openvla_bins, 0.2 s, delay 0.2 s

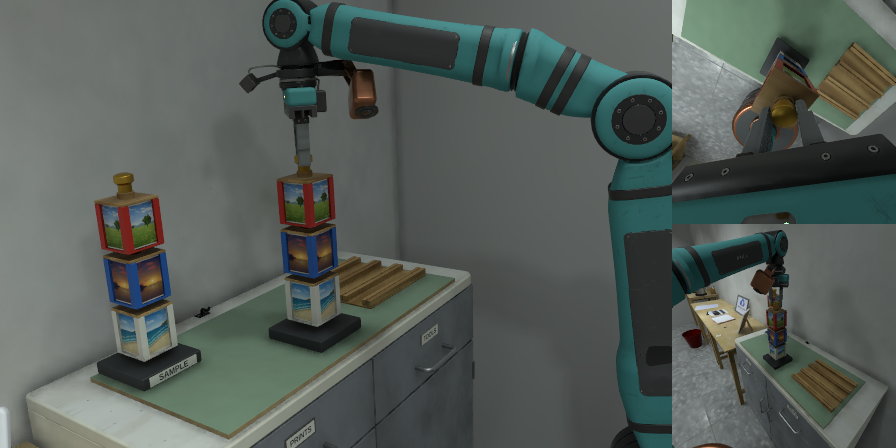R -57 -116 1131, 6 96 26, -15 -25 96, 31. Camera 520, -6 -96 -26

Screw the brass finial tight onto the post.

128 128 128 128 128 128 94
